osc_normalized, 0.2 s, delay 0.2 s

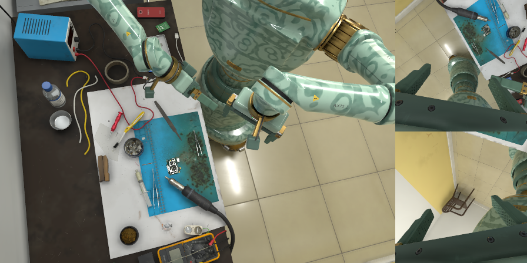R 386 -8 289, -21 74 -64, -43 -66 -62, 110. L 438 135 403, 0 0 -100, 0 -100 0, 110. Camera 752 92 1129, -30 -7 -95, -53 84 11

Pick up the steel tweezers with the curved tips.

[0.058, 0.106, -0.110, 0.120, 0.283, -0.348, -1.00, 0.000, 0.000, 0.000, 0.000, 0.000, 0.000, -1.00]
